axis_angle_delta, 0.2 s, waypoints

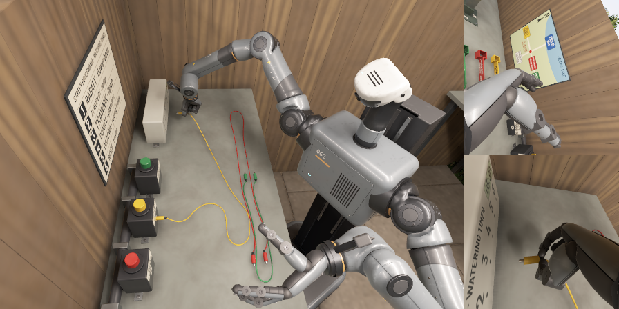R 251 -723 59, 36 -5 -93, -85 -44 -30, 0, tips 16 36 107, 24 52 109, 6 45 63, -14 43 56. L 547 95 414, 53 -85 8, -80 -46 39, 96, tips 17 13 122, 29 -106 123, 6 -107 125, -18 -107 121. Base. Camera 727 225 931, -43 -52 -73, -81 58 6

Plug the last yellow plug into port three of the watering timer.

right position: 1.6 -1.3 -1.5; rotation: -0.50 -0.87 0.00 1.4; gripper: 0.0; thumb: 0.3 0.9 -0.4; index: -0.1 -0.9 -0.6; middle: 0.0 0.0 0.0; ring: 0.0 0.0 0.0
left position: 0.0 0.1 0.0
base: 0.0 0.0 0.0
